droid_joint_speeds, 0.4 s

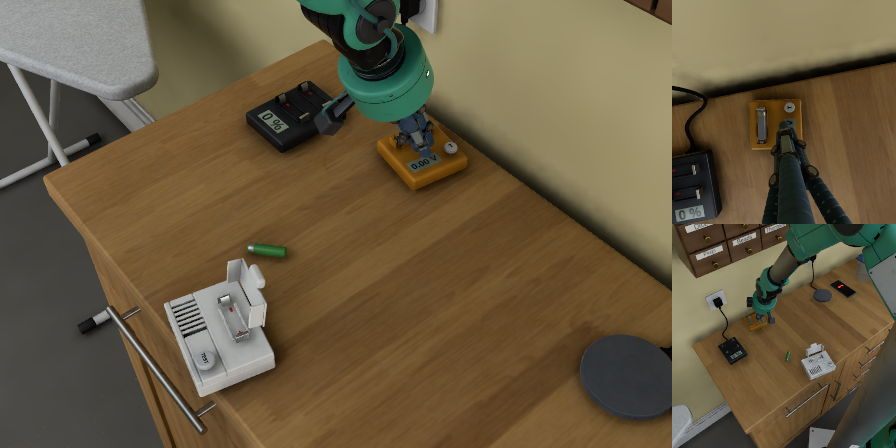R joints -45 18 28 98 2 12 -34, 571 553 49, 28 30 -91, 94 -26 21, 2. Torso joints 147. Camera 567 -267 791, -9 67 -74, 99 11 -3

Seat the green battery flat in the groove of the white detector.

[0.01, -0.27, 0.02, 0.28, 0.02, -0.03, 1.19, 0.69, 0.000]
